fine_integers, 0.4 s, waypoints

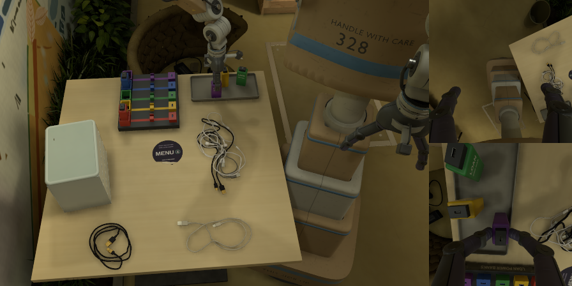R -83 -440 71, 0 0 -100, 92 40 0, 20, tips 0 -19 146, 0 18 146. L 345 36 456, 0 0 -100, 0 -100 0, 126, tips 0 75 146, 0 -74 147. Base. Camera 868 -156 1124, -55 -16 -82, -30 95 1
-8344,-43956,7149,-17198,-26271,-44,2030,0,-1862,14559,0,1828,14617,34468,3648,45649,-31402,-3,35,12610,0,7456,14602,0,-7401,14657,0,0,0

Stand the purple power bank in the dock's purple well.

-8332,-44147,8956,-17194,-26270,-43,530,0,-331,13932,0,-454,13636,34533,3680,45644,-31413,-2,19,12610,0,7456,14602,0,-7401,14657,15,-2,7
